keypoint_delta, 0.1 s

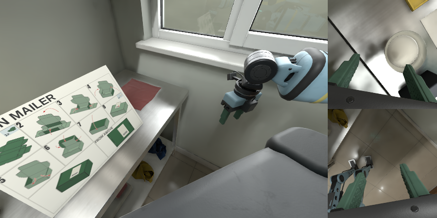R 254 370 319, -1 100 -1, 93 1 37, 60. L -558 358 -11, -5 95 30, 98 0 18, 76. Base. Head -22 45. Camera 1393, 0 71 71, 100 0 0

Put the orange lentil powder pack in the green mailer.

R500500500 L479500546514499487511499518 B500500500
